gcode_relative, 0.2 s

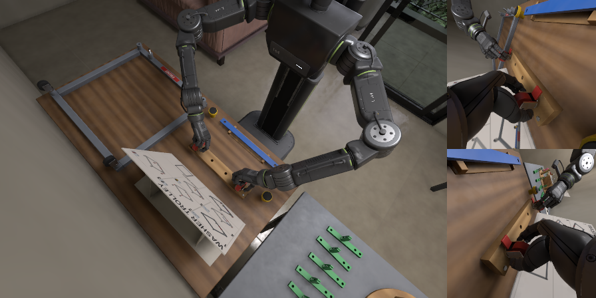R 590 -41 853, 42 0 -91, 0 100 0, 33, tips 13 16 104, 20 62 105, 5 62 105, -8 33 55, -18 33 50. L 592 199 854, 42 0 -91, 1 100 0, 34, tips 13 -16 104, 20 -62 105, 5 -64 105, -8 -34 55, -18 -33 51. Base. Camera 876 282 1671, -38 -26 -89, -69 72 8

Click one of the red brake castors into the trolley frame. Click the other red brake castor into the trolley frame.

T1 G91 G1 X0.1 Y-0.3 Z-0.4 A0.0 B0.0 C0.0 S25.6
T1 M100 (thumb) 0.1 3.2 0.0
T1 M100 (index) 0.0 -2.9 0.0
T1 M100 (middle) 0.0 -3.5 0.0
T2 G91 G1 X-0.1 Y0.0 Z-0.5 A0.0 B0.0 C0.0 S26.6
T2 M100 (thumb) 0.1 -2.0 0.0
T2 M100 (index) 0.0 3.4 0.0
T2 M100 (middle) 0.0 2.8 0.0
